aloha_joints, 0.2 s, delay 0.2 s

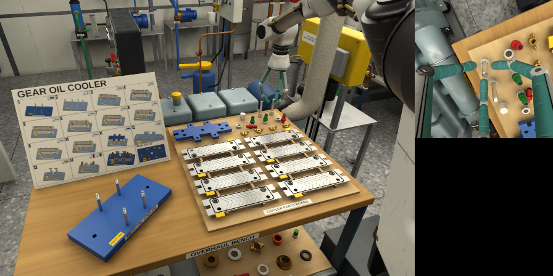R joints 58 98 -104 52 125 -58 -120, 95 -909 925, 0 0 -100, 45 89 0, 30, tips 0 -21 200, 18 11 199, -18 11 199. Torso joints 498. Base. Camera 244 213 1483, 9 -82 -56, -99 -12 1
[1.018, 1.705, -1.821, 0.907, 2.187, -1.016, -2.086, 0.17, 0.000, -0.021, 0.200, 0.018, 0.011, 0.199, -0.018, 0.011, 0.199, 0.498, 0.000, 0.000, 0.000]

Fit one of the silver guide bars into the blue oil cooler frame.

[1.015, 1.714, -1.813, 0.928, 2.174, -1.011, -2.072, 0.17, 0.000, -0.021, 0.200, 0.019, 0.011, 0.200, -0.019, 0.011, 0.200, 0.498, 0.000, 0.000, 0.000]
